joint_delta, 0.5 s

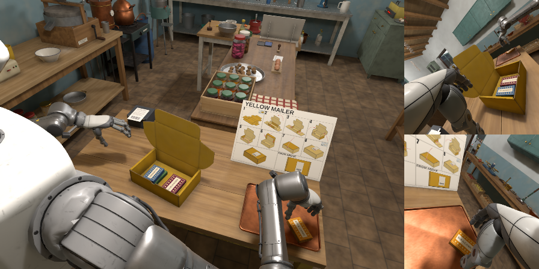R joints 16 48 -20 99 18 -78 64, 624 -496 113, 0 1 -100, 80 -60 -1, 76, tips 11 5 134, 25 97 135, 7 97 135, -11 97 131. L joints -3 60 -22 131 53 -31 -1, 505 259 174, 30 -29 -91, -64 64 -42, 95, tips 10 4 134, 25 -107 135, 6 -107 135, -11 -107 131. Torso joints 811. Base. Camera -33 -444 885, 68 37 -63, 51 -86 5

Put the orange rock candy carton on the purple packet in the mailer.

R507470483401452542551501t500499500i500500500m500500500r500500500 L499500500500500501499501t500500500i500500501m500500500r500500500 B500500500
